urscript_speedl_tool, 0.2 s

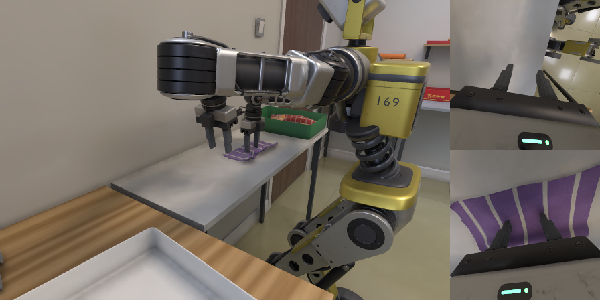R 116 395 1082, 0 100 0, 60 0 80, 59. L -12 270 746, 12 98 16, 79 0 -61, 49. Base. Camera 413, 0 35 94, 100 -1 0

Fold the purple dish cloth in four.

speedl(in_tool([0.000, 0.000, 0.018, 0.00, 0.00, 0.00]), a=5) # right
rq_move(118) # right
speedl(in_tool([0.000, 0.000, 0.000, 0.00, 0.00, 0.00]), a=5) # left
rq_move(142) # left
set_base([0.000, 0.000, 0.00])
